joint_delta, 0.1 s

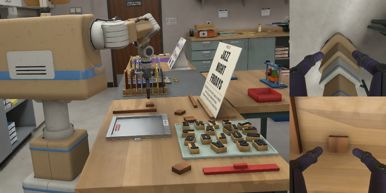R joints 98 13 -126 56 -64 24 119, 506 -257 65, 0 0 -100, 96 29 0, 59, tips 0 -38 146, 0 37 147. L joints 115 47 -121 132 -70 3 -53, 299 299 117, 0 1 -100, 71 -70 0, 56, tips 0 37 146, 0 -36 147. Torso joints 503. Base. Camera -1054 -702 467, 93 28 -25, 27 -96 -6

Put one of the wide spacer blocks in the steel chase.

R500501501503500498501501t500500500i500500500 L500500500501500500501501t500500500i500500500 B503496517
